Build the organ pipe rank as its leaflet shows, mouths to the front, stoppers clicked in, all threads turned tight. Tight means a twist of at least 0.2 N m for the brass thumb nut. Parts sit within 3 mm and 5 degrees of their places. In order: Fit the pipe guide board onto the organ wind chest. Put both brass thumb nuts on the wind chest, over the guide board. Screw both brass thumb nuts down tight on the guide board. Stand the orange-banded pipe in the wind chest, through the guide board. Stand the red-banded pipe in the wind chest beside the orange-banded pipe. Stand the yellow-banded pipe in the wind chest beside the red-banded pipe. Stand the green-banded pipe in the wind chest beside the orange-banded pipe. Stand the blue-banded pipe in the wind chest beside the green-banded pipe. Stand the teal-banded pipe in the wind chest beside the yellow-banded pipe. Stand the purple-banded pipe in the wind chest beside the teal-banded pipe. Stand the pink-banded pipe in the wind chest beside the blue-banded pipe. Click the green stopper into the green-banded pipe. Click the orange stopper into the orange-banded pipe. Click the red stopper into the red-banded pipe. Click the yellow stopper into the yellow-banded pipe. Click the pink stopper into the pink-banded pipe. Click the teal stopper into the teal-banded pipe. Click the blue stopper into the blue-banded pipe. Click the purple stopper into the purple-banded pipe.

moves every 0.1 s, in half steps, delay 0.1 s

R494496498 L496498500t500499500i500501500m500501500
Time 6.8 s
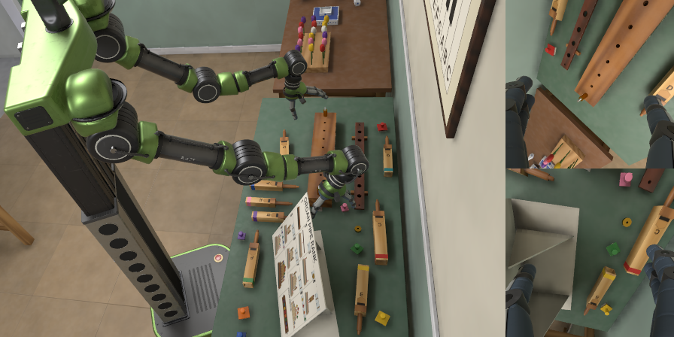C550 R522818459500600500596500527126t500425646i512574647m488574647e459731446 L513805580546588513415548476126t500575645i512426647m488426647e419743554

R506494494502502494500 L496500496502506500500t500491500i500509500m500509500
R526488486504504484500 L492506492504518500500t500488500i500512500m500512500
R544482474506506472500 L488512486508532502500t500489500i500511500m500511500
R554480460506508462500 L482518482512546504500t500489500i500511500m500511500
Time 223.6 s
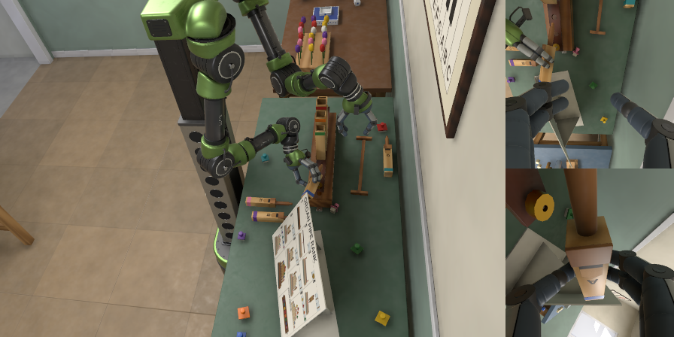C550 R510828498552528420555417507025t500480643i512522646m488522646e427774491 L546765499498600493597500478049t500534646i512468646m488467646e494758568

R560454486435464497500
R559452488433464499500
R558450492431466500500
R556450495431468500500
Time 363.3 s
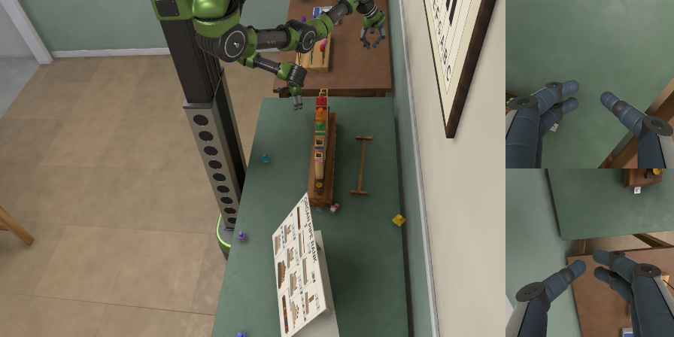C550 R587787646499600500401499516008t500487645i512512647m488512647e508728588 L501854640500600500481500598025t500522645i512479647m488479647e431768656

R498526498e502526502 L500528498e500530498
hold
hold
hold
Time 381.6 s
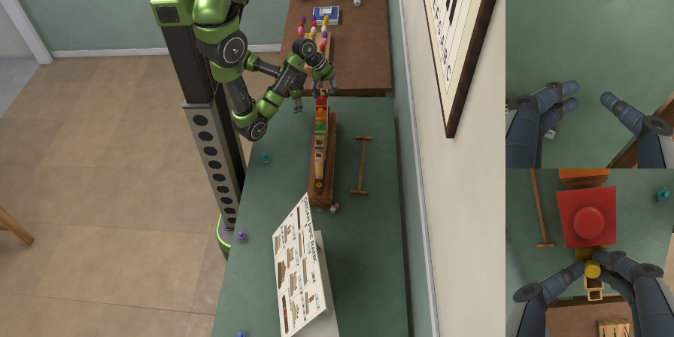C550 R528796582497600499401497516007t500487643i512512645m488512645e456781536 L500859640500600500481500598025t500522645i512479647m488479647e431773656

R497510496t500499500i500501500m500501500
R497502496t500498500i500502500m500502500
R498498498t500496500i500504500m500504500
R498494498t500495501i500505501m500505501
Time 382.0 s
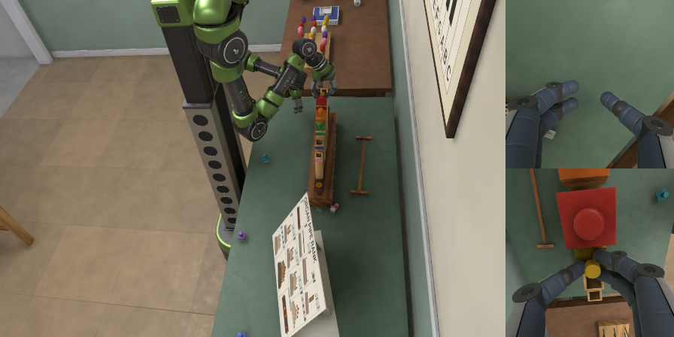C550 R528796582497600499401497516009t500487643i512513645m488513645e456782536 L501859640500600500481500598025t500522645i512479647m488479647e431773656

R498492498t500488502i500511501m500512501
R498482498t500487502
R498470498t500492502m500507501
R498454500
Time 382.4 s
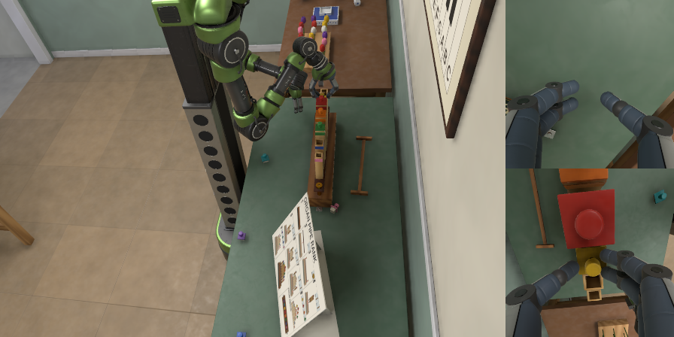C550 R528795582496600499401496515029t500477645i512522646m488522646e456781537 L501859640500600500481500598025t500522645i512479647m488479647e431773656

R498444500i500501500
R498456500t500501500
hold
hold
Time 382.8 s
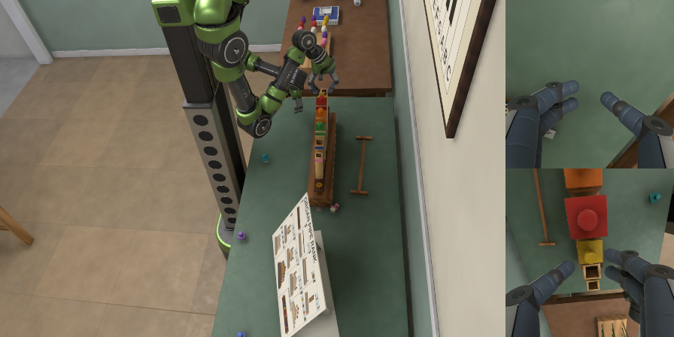C550 R528787582496600499401496515034t500473646i512525647m488525647e460781540 L501859640500600500481500598025t500522645i512479647m488479647e431773656

hold
hold
R498488498
R504478497502504500500t500496500i500504500m500504500
R523476494514520498500t500491500i500509500m500509500
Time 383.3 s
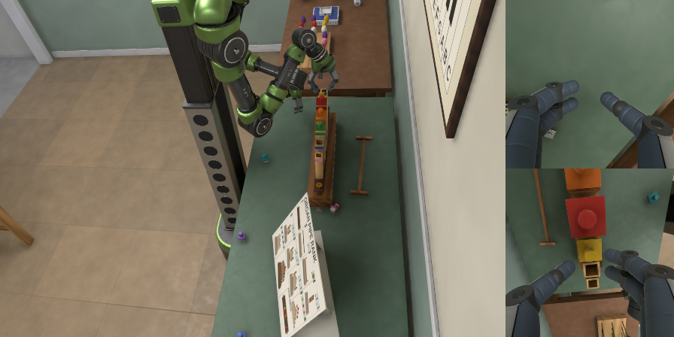C550 R528785582496600499401496515034t500474646i512525647m488525647e461780541 L501859640500600500481500598025t500522645i512479647m488479647e431773656

R545482488525540494500
R559494480535554494500
R562502473537562494500
R557510466538564496500
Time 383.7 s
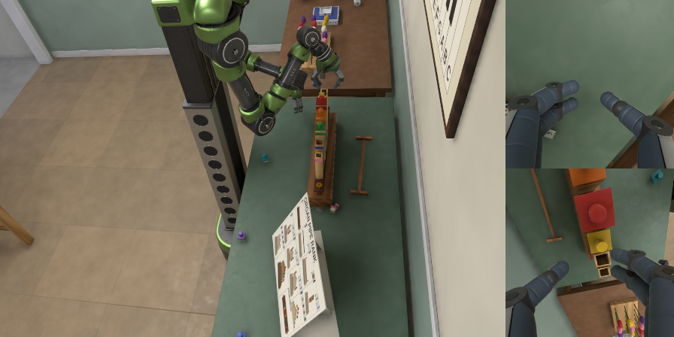C550 R535782581500599514407495536051t500466646i512533647m488533647e464780541 L501859640500600500481500598025t500522645i512479647m488479647e431773656

R554514460536566498500
R549522455535566502500
R546528450531566505500
R543536442530566507500
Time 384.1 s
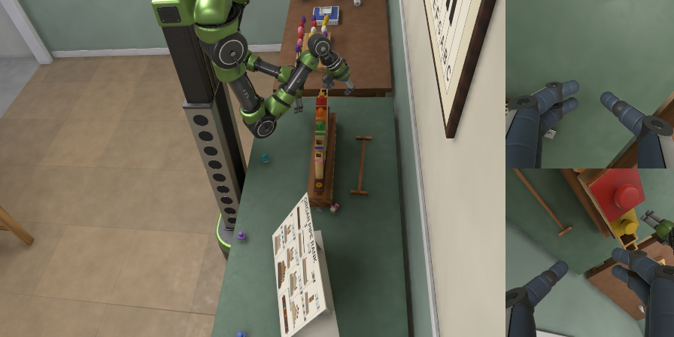C550 R544784576508595531424486563051t500465646i512534647m488534647e464780538 L501859640500600500481500598025t500522645i512479647m488479647e431773656

R542540438530566507500
R539544433530568509500
R537546431530568509500
R531550430528568511500
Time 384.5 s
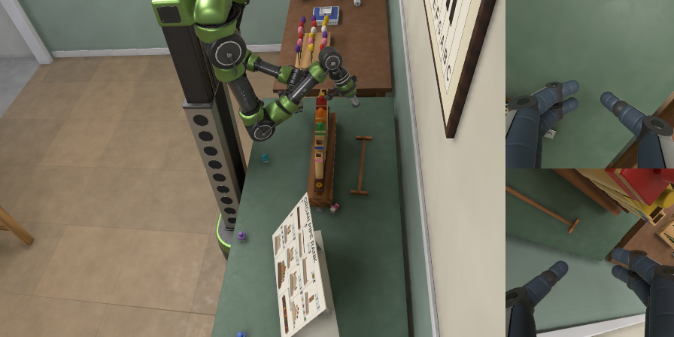C550 R552791566518589543454469583051t500465646i512534647m488534647e463781535 L501859640500600500481500598025t500522645i512479647m488479647e431773656

R527552431526566512500
R523552433526566512500
R521552434526568510500
R518550438526568510500
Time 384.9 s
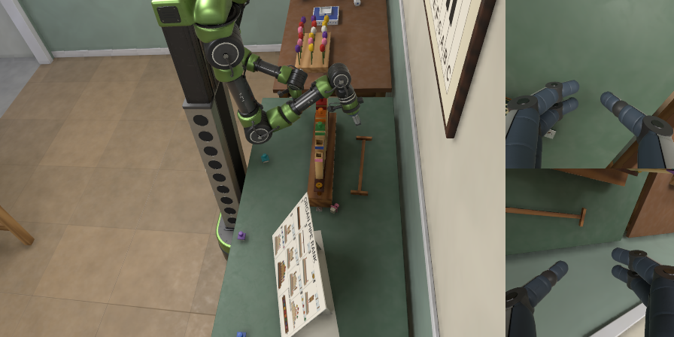C550 R558800554530583548491453588051t500465646i512534647m488534647e462781532 L501859640500600500481500598025t500522645i512479647m488479647e431773656

R512552441526568510500
R509550444524568510500
R507548446524570510500
R503546449522570510500
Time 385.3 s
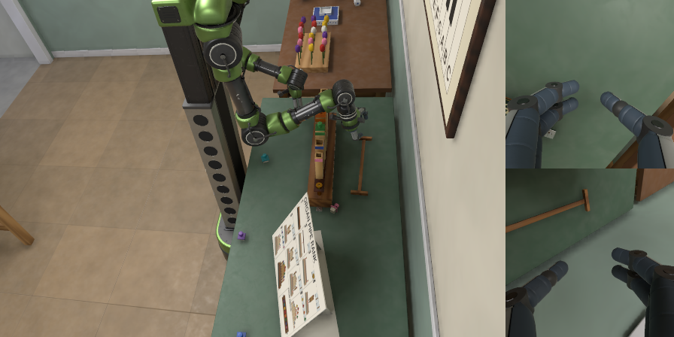C550 R561809543546577544532439573051t500465646i512534647m488534647e459781530 L501859639500600500481500598025t500522645i512479647m488479647e431773656

R500546451522570510500
R496546454522570510500
R494546454522570512500
R493542457520570513500
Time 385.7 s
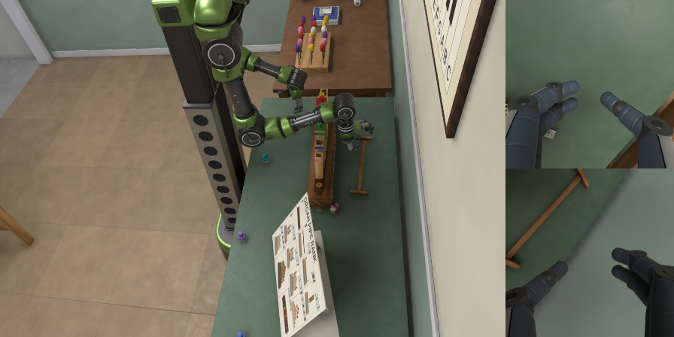C550 R562816536556575535557434549051t500465646i512534647m488534647e457782530 L501859639500600500481500598025t500522645i512479647m488479647e431773656

R489542459521570515500
R487540462521570515500
R484540464521570515500
R482538465519568515500
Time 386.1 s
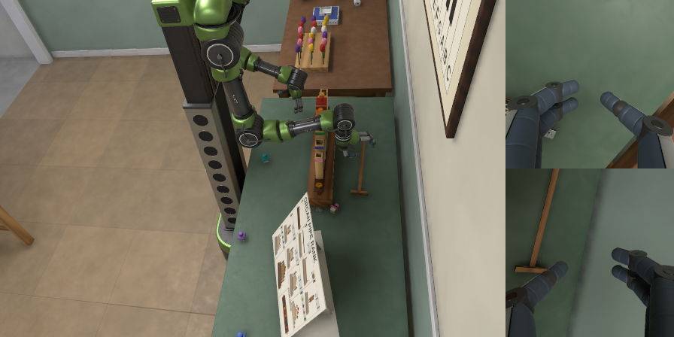C550 R561825527561577518577437508051t500465646i512534647m488534647e455782529 L501859639500600500481500598025t500522645i512479647m488479647e431773656

R480538465519568517500
R478536463519568519500
R478536463521568519500
R478534463521568519500
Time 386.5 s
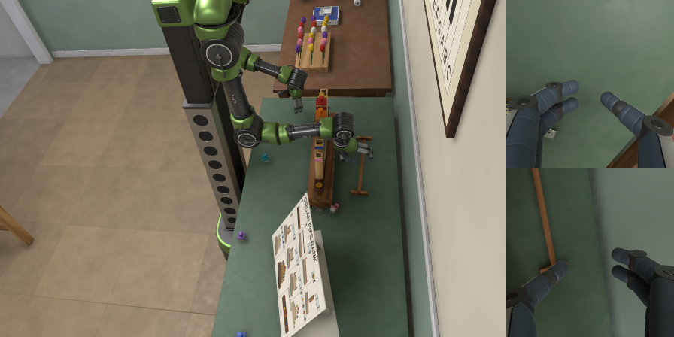C550 R558830522559581505579444474051t500465646i512534647m488534647e454782529 L501859639500600500481500598025t500522645i512479647m488479647e431773656

R476534464519568519500
R476532464520568521500
R473532462520568521500
R473532462522568521500
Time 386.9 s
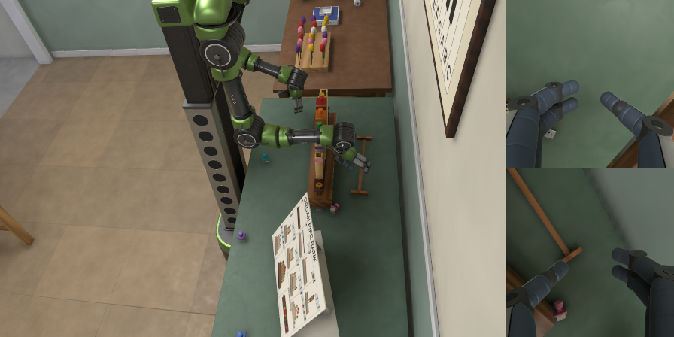C550 R554837515548587493567458438051t500465646i512534647m488534647e455782529 L501859639500600500481500598025t500522645i512479647m488479647e431773656

R471532462522568521500
R470530465521568519500
R468530465519568519500
R466530465519568517500
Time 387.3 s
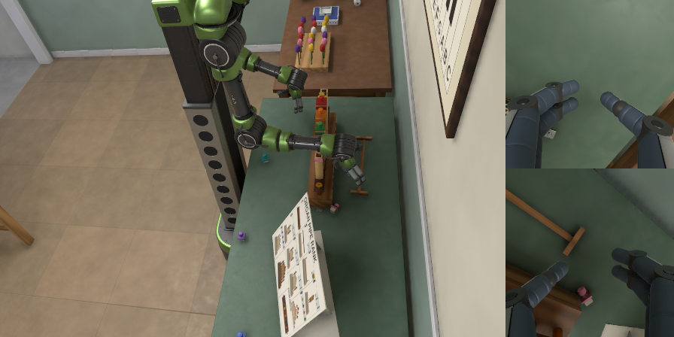C550 R549842509533594488541475412051t500465646i512534647m488534647e456782528 L501859639500600500481500598025t500522645i512479647m488479647e431773656

R462532468519570517500
R460532468519570517500
R459532471519570515500
R457532471517570515500
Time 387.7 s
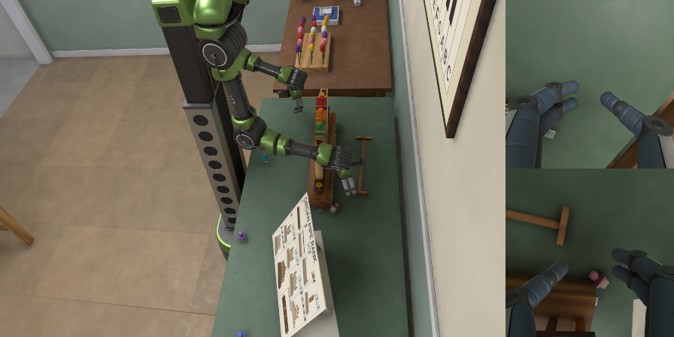C550 R543848503518598489504488401051t500465646i512534647m488534647e455782527 L501859639500600500481500598025t500522645i512479647m488479647e431773656

R453534473516570513500
R454532477516566511500
R454530479514562510500
R461524484512554508500
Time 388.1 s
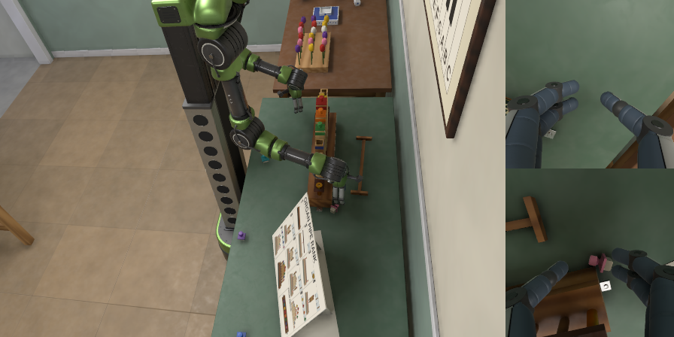C550 R534854498505600495460498408051t500465646i512534647m488534647e451782528 L501859639500600500481500598025t500522645i512479647m488479647e431773656

R465520488510544509500
R476512492507528505500
R487506496
R496502499500504500500
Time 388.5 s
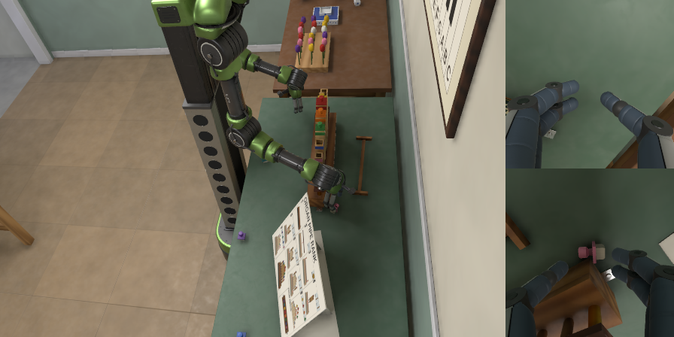C550 R529857496500600500440500420051t500465646i512534647m488534647e449782530 L501859639500600500481500598025t500522645i512479647m488479647e431773656

hold
hold
hold
R498516500500496500500
R498530498500492500500
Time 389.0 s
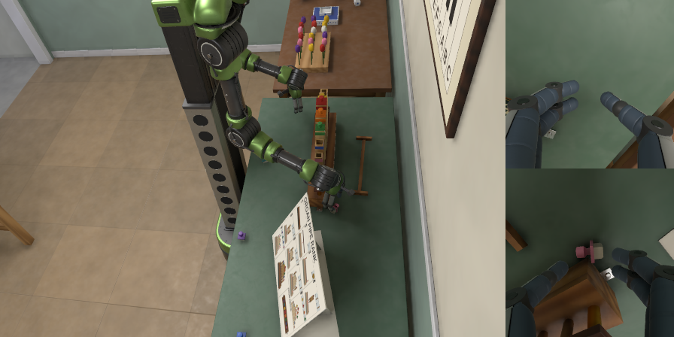C550 R529858496500600500439500421051t500465646i512534647m488534647e449782530 L501859639500600500481500598025t500522645i512479647m488479647e431773656

R498542498500492500500
R498540498
R498534500
R498530500
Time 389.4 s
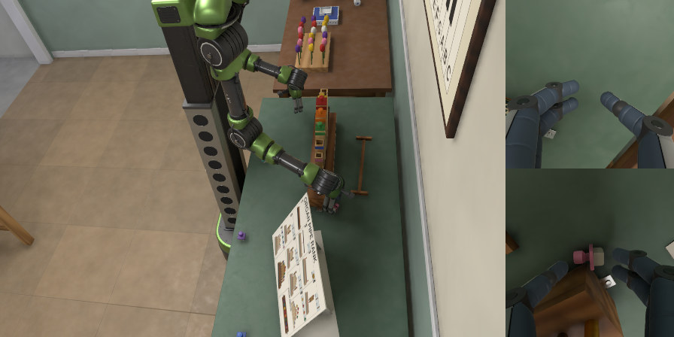C550 R528865496500600500442500419051t500465646i512534647m488534647e451782528 L501859639500600500481500598025t500522645i512479647m488479647e431773656

R498524500
R498518500t500505500i500496500m500495500
R500510500t500508500i500493500m500493500
Rt500504499i500497499m500497499
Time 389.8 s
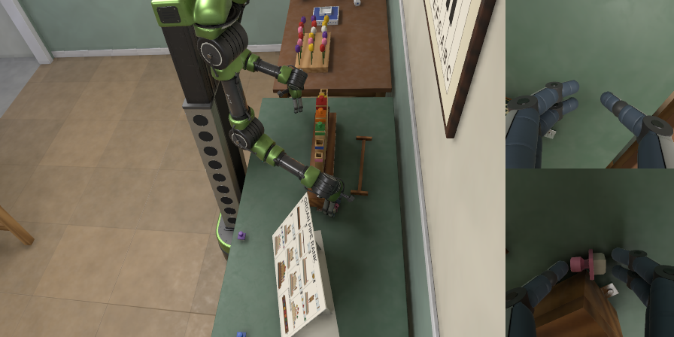C550 R528869496500600500442500419048t500467646i512532647m488532647e452782527 L501859639500600500481500598025t500522645i512479647m488479647e431773656

Rt500503500i500497500m500497500
Rt500505500i500495500m500495500
Ri500496500
Rt500501500i500495500m500499500
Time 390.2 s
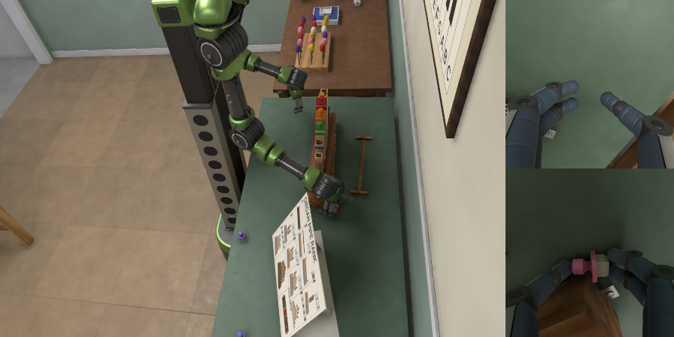C550 R528869496500600500442500419039t500472646i512528646m488528647e453782527 L501859639500600500481500598025t500522645i512479647m488479647e431773656

Rt500503499i500499500m500498499
Rt500507498i500496499m500495499
Rt500510497i500495498m500493498
Rt500507498i500496499m500494499
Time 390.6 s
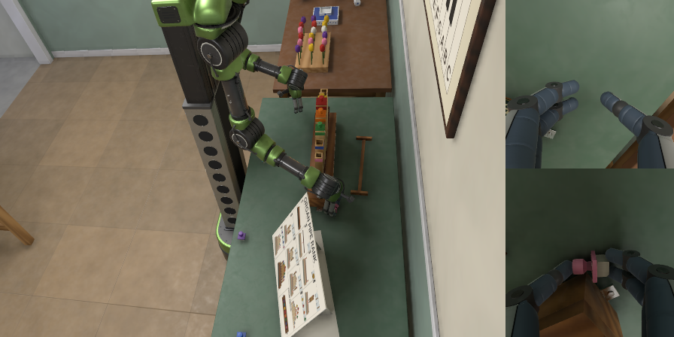C550 R528869496500600500442500419036t500474645i512526647m488527647e453782527 L501859639500600500481500598025t500522645i512479647m488479647e431773656

R500494500t500507498i500496499m500493498
R502488498
R505476495
R507460493498500500500
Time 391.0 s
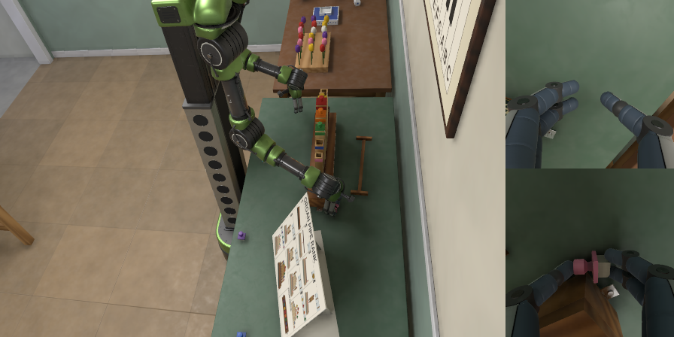C550 R529868495500600500442500419035t500474645i512526646m488527647e452782527 L501859639500600500481500598025t500522645i512479647m488479647e431773656

R504426485489502504500
R496394476479504508500
R481372473469508511500
R465366473466512516500m500491498
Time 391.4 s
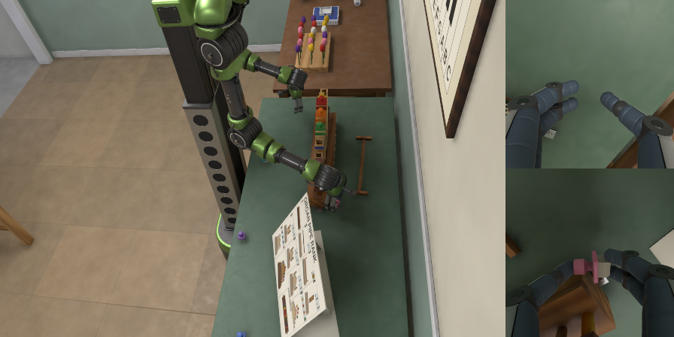C550 R529852492497600491441491420035t500475645i512525646m488527647e449782530 L501859639500600500481500598025t500522645i512479647m488479647e431773656

R448368480461514519500t500508498i500496499m500490498
R437372488459512521500t500509498i500495499
R429376498455510522500
R424378507455508522500
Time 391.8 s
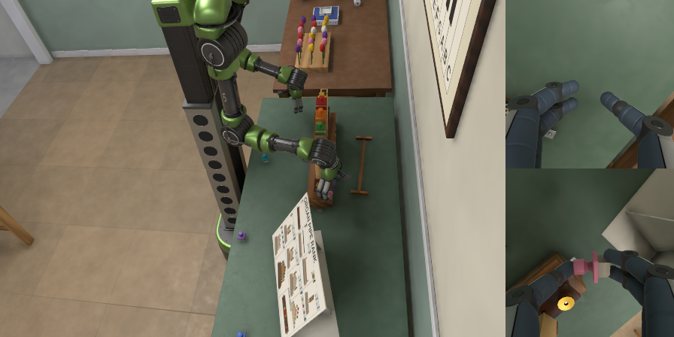C550 R521833489487595472438470428034t500475645i512524646m488527647e443782533 L501859639500600500481500598025t500522645i512479647m488479647e431773656

R419382514455508522500
R415388523457504519500
R407408538465496518500
R402438555475484518500
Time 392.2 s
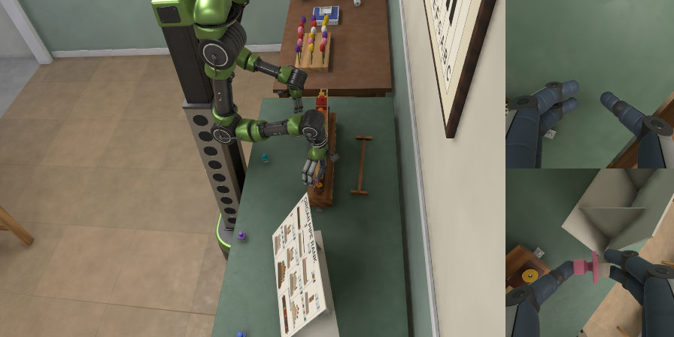C550 R507813491475583449440446441034t500475645i512525646m488527647e434781536 L501859639500600500481500598025t500522645i512479647m488479647e431773656

R409490572497468519500
R423538584519456517500
R436570592536450510500
R446582598545448503500
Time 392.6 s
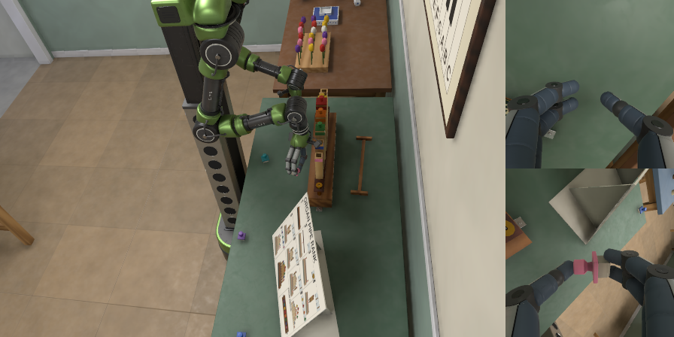C550 R492813505479581446461442428034t500475645i512525646m488527647e413775536 L501859640500600500481500598025t500522645i512479647m488479647e431773656

R455582605550450494500
R464580610551452489500
R476582610551458487500
R488590608549464490500
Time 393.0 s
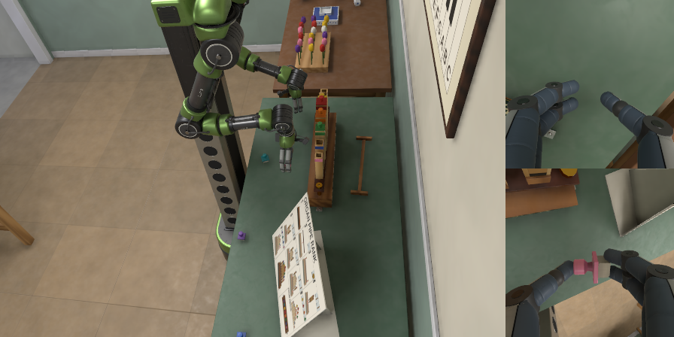C550 R486825521494593463480463409034t500475645i512525646m488527647e402769537 L501859640500600500481500598025t500522645i512479647m488479647e431773656

R499598604546470494500
R507602602540474497500
R513602603532476499500
R513600603524476500500
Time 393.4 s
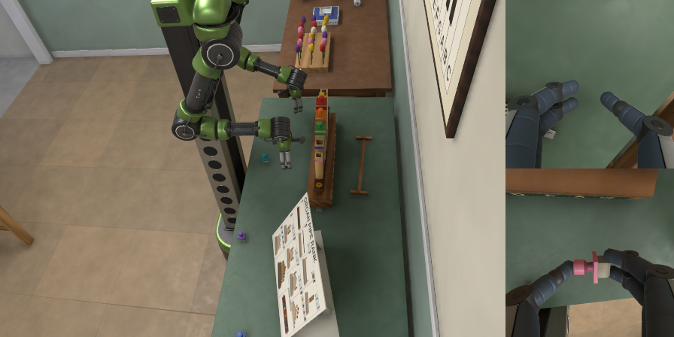C550 R485842538501599486496486401034t500475645i512525646m488527647e399768534 L501859640500600500481500598025t500522645i512479647m488479647e431773656

R513592599518478501500
R511584591515482504500
R509570578513486504500
R509556563511488502500
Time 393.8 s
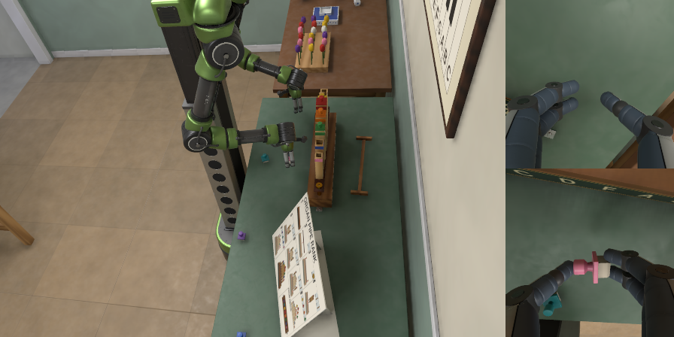C550 R487858556501600497510497401034t500475645i512525646m488527647e410773520 L501859639500600500481500598025t500522645i512479647m488479647e431773656

R507534539
R505516519504496501500
R501504506
Rt500506499i500498500m500492498
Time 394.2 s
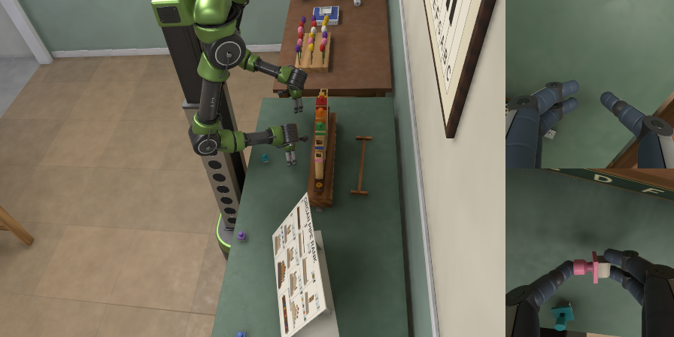C550 R488863561500600499513499401034t500475645i512525646m488527647e414775519 L501859640500600500481500598025t500522645i512479647m488479647e431773656

R500500500502500500500
hold
R500500500
hold
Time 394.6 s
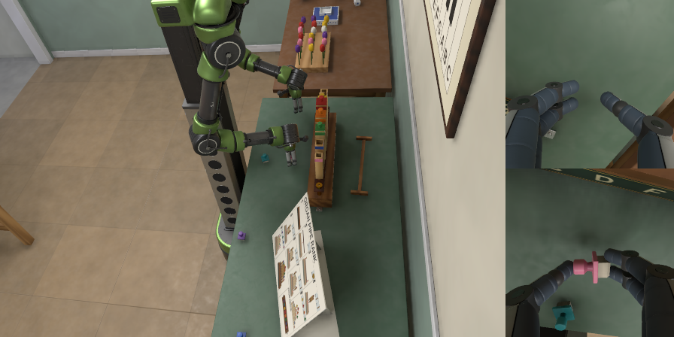C550 R488863561500600500513501401035t500474645i512525646m488527647e415775519 L501859640500600500481500598025t500522645i512479647m488479647e431773656

hold
hold
R502500500
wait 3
R500510500
R500518500
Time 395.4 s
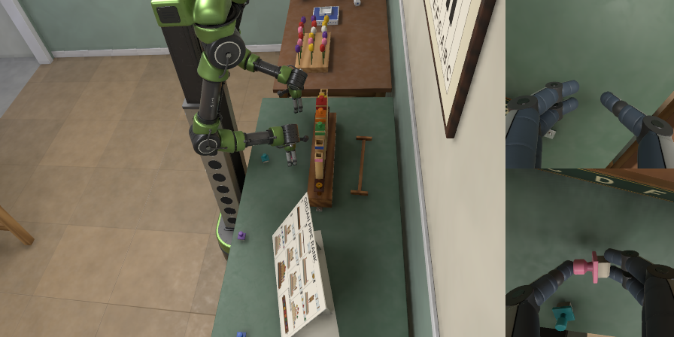C550 R489863561500600500513500401035t500474645i512525646m488527647e415775520 L501859640500600500481500598025t500522645i512479647m488479647e431773656

R500524500
R500524500
R500522500
R498518500
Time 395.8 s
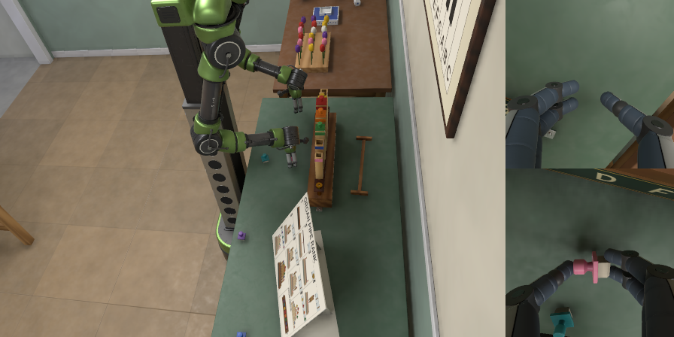C550 R489866561500600500513500401035t500474645i512525646m488527647e416776520 L501859640500600500481500598025t500522645i512479647m488479647e431773656

R498514500
R498510500t500505499m500494499
Rt500502500i500499500m500498500
Rt500499500i500501500m500501500
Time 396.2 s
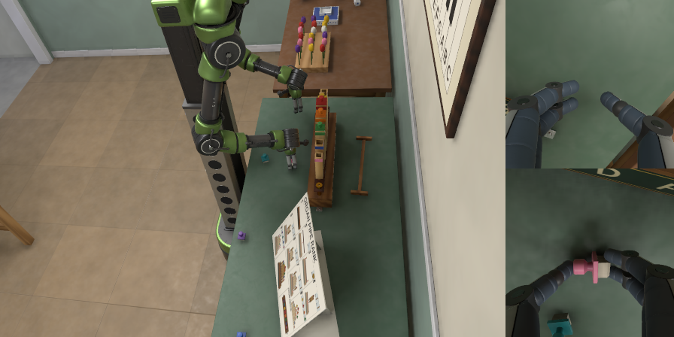C550 R488869561500600500513500401035t500474645i512525646m488527647e417776520 L501859640500600500481500598025t500522645i512479647m488479647e431773656

Rt500498500i500502500m500502500
Rt500497500i500504500m500503500
Rt500496500i500505500m500504500
Rt500491500i500509500m500508500
